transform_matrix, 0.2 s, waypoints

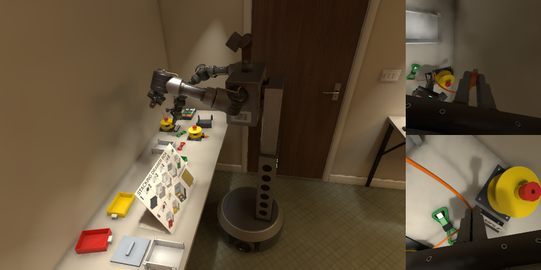R 682 -163 95, 38 6 -92, 75 -60 27, 1. L 679 88 385, 61 -16 -78, 79 0 62, 13. Base. Camera -186 1339 1068, 32 -78 -54, -94 -33 -8
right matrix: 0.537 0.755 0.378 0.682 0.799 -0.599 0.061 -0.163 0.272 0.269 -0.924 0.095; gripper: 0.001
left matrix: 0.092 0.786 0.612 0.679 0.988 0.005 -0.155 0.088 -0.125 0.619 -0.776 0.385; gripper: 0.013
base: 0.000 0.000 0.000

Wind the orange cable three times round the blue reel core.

right matrix: 0.555 0.774 0.305 0.662 0.809 -0.587 0.019 -0.218 0.194 0.237 -0.952 0.094; gripper: 0.000
left matrix: 0.089 0.801 0.592 0.670 0.987 0.010 -0.162 0.056 -0.136 0.599 -0.789 0.364; gripper: 0.000
